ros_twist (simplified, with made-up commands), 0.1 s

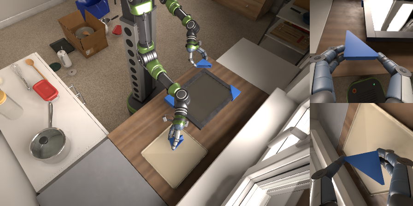R 498 -554 956, 16 -65 -74, -44 62 -65, 71, tips 0 -44 145, 12 43 146, -12 45 147. L 353 37 948, 75 -24 -61, -31 -95 -1, 71, tips 0 44 145, 12 -45 147, -12 -44 147. Base. Camera 608 -881 1869, -30 44 -85, 83 56 0

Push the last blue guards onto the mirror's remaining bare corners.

right_twist: {linear: {x: 0.038, y: 0.038, z: 0.004}, angular: {x: -0.29, y: 0.07, z: 0.61}}
right_gripper: {position: 0.056}
right_thumb: {thumb_x: 0.000, thumb_y: 0.000, thumb_z: 0.000}
right_index: {index_x: 0.000, index_y: 0.000, index_z: 0.000}
right_middle: {middle_x: 0.000, middle_y: 0.000, middle_z: 0.000}
left_twist: {linear: {x: 0.000, y: 0.000, z: 0.000}, angular: {x: 0.00, y: 0.00, z: 0.00}}
left_gripper: {position: 0.056}
left_thumb: {thumb_x: 0.000, thumb_y: 0.000, thumb_z: 0.000}
left_index: {index_x: 0.000, index_y: 0.000, index_z: 0.000}
left_middle: {middle_x: 0.000, middle_y: 0.000, middle_z: 0.000}
cmd_vel: {linear: {x: 0.000, y: 0.000}, angular: {z: 0.00}}
